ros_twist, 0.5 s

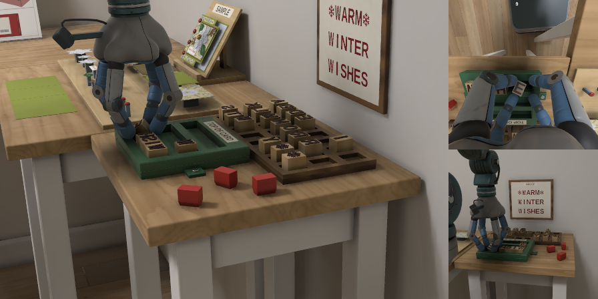R 441 -148 42, 0 0 -100, 76 65 0, 39, tips 0 -29 157, 28 0 158, 0 29 157, -29 0 158. Base. Camera 155 -1108 337, 38 86 -33, 91 -41 -4

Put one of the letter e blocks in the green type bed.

twist: {linear: {x: 0.004, y: 0.012, z: -0.001}, angular: {x: 0.00, y: 0.00, z: -0.06}}
gripper: {position: 0.039}
thumb: {thumb_x: 0.000, thumb_y: 0.000, thumb_z: 0.000}
index: {index_x: 0.000, index_y: 0.000, index_z: 0.000}
middle: {middle_x: 0.000, middle_y: 0.000, middle_z: 0.000}
ring: {ring_x: 0.000, ring_y: 0.000, ring_z: 0.000}
cmd_vel: {linear: {x: 0.000, y: 0.000}, angular: {z: 0.000}}
